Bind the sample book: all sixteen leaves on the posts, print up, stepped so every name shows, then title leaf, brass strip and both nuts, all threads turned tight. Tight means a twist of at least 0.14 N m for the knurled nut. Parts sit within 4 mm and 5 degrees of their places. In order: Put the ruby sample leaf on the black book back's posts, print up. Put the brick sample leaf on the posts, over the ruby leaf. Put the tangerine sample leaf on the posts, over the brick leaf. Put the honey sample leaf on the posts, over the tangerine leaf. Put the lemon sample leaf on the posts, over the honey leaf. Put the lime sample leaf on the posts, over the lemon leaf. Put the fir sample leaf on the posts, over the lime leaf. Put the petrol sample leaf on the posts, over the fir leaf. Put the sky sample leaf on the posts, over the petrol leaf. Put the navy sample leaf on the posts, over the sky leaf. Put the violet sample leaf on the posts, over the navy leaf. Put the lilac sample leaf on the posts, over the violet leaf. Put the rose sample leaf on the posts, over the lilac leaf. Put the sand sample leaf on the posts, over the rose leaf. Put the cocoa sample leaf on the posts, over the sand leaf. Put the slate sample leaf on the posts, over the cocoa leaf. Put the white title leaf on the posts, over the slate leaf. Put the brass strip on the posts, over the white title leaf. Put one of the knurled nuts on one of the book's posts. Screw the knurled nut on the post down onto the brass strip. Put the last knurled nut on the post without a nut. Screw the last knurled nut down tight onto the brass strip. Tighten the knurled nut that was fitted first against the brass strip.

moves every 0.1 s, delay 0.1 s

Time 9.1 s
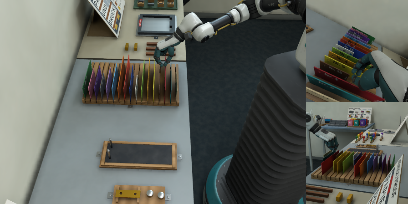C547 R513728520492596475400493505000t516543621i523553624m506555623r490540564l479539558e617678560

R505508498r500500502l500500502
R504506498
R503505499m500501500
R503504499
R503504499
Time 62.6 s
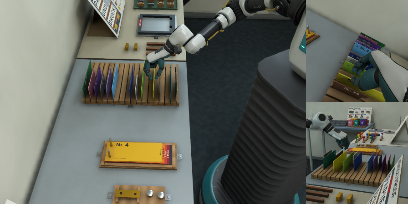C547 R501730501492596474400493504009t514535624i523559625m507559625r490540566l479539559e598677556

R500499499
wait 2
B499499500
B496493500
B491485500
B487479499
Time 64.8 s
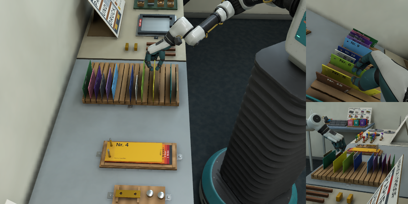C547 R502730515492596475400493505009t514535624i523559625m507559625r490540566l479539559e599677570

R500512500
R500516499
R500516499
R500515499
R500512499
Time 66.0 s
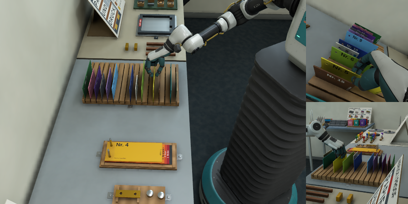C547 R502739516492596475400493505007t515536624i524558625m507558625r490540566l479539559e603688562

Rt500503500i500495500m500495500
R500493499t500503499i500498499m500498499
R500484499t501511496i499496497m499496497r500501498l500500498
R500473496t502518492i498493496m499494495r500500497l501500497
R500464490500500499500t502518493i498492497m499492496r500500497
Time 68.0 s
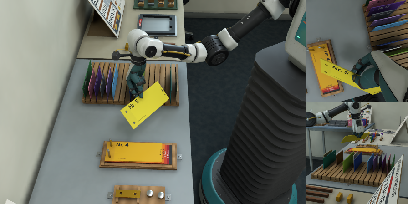C547 R487718457532567434453572551000t515540623i524553625m506553625r490543556l478542551e561687492

R492521464481528486500
R495523467480529488500
R498524470479528491500
R500524474480527493500
R501521480482525496500
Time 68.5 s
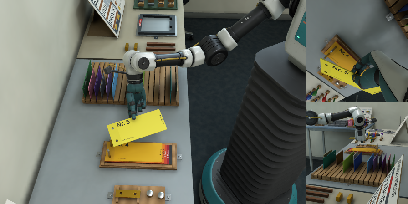C547 R481728438505533406496594533000t515540623i524553625m506553625r490543556l478542551e561687490

R502518485485522498500
R503515490488518499500
R503510494491513500500
R503505497495507501500
hold
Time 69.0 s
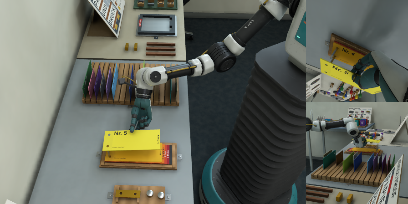C547 R480737430472510404509599508000t515540623i524553625m506553625r490543556l478542551e571696492

R501498500
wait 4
R502498500
hold
R502498500i497491496
hold
hold
hold
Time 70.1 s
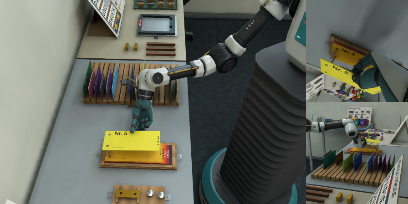C547 R480737430470508405508599506000t515540623i523553625m506553625r490543556l478542551e572697492

R501502500
R501507500
R501508500
R501507500
R501506499
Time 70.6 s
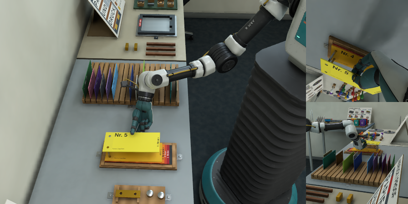C547 R480740430470508405508599506000t515540623i523553625m506553625r490543556l478542551e572697492

R502505499
R502505499
R502505500
R501503500
R501500500
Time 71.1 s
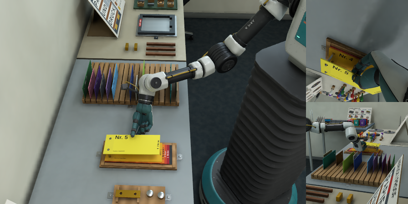C547 R480744430470508405508599506000t515540623i523553625m506553625r490543556l478542551e571696492

hold
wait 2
R502503500t502514495i499493497m500494497
R501508500t502511496i499494497m500495497
R501510499501499499500t501510497i500495498m500495498
R501508499503499498500t501509497i500496499m499495498
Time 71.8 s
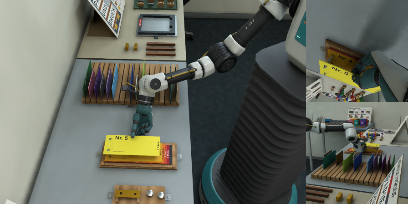C547 R480746430470508405508599506000t515540624i523553625m507554625r490543556l478542551e571696491

R501505499508500498500t501508497m499496498
R502502499512500497500
R502499498509500498500t501507498
Ri499497499m500497499
hold
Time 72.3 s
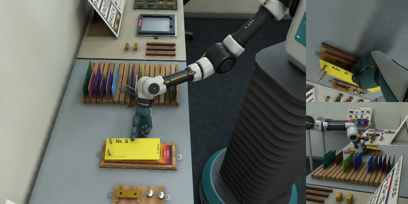C547 R480750430472521406512598518000t515539624i524553625m506553625r490543556l478542551e569693487

hold
R501497500t501504499i500498499m500499499
R501496500501500500500t500499500i500499500m500500499
R501496501509500500500t500498500i500502500m500502500
R502495501517500500500t500496500i500504500m500503500
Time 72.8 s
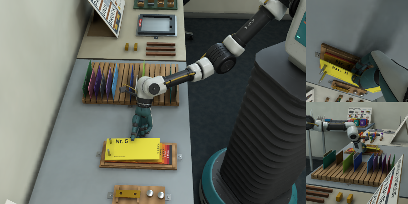C547 R480750430472523407513597521001t515538624i524553625m506554625r490543556l478542551e569693487

R502494501523500499500
R501495503526500499500t500499500i500502500
R500495503526500499500
R501497503524501499500
R501501503515501500500
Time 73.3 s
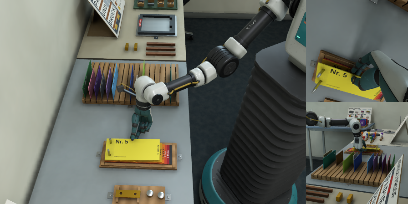C547 R480750432473559424514580558007t515535624i524557625m506558625r490543556l478542551e568688476

R502506503
R502506501
R501502497i500502500m500501500r500498504l501498502
R501499495t500499500r500499503l501497503
R501497498501499500500r500498506l500498505
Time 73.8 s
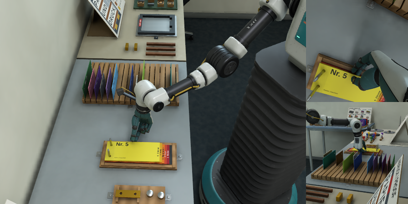C547 R480753433472566430515575565007t515535624i524558625m506558625r490542558l479540552e567684472

R501489505503494500500m500501500l500500504
R501480513505489501500r500499505
R501472524508483502500r500499503l501500502
R502468533510478503500r500500502l500500502
R504464543512474505500r500500502l500500502
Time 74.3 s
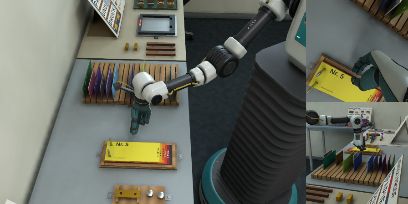C547 R481745439484572432501569573009t515535624i524559625m506559625r490540564l479539558e567686474

R505462552514471507500
R506465558514469508500
R506469562514468509500
R507474565514467511500
R508480566513467513500
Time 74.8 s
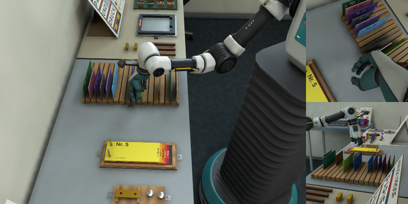C547 R484728469505586449452547574009t515535624i524559625m506559625r490540566l478539559e570695489

R508488565512468515500
R508495562510468516500
R508502557509468517500
R508508551507469517500
R507512539505473516500
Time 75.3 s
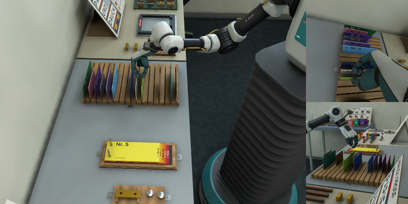C547 R488726502503596471409515539009t515535624i524559625m506559625r490540566l478539559e581700526

R505513529503477514500
R503513520502482511500
R502511514501486508500
R501506507500492505500
hold
